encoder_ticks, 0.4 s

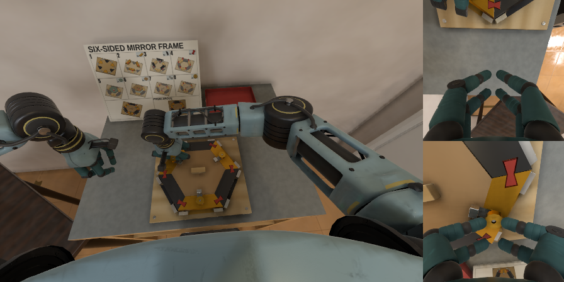R joints 73 -5 -96 78 65 -83 7, 415 108 38, 15 -2 -99, 18 98 0, 18, tips 18 -17 108, 19 18 108, -19 14 107, -19 -15 107. L joints 117 83 -124 135 -93 83 -128, 340 290 140, 0 0 -100, -100 -1 0, 7, tips 19 12 131, 19 -11 131, -19 -12 131, -19 11 131. Torso joints 752. Base. Head -5 58. Camera 121 -4 587, 53 -5 -85, -9 -100 0
2875,1994,952,2938,2788,1108,2123,18,18,-17,108,19,18,108,-19,14,107,-19,-15,107,3381,2997,636,3586,990,2989,590,7,19,12,131,19,-11,131,-19,-12,131,-19,11,131,752,0,0,2048,1990,2708

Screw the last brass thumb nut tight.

2812,1964,1023,2877,2769,978,2750,3,18,-15,107,19,15,107,-19,14,107,-19,-14,107,3381,2996,636,3584,991,2988,589,7,19,12,131,19,-12,131,-19,-12,131,-19,12,131,751,0,0,2048,1991,2708
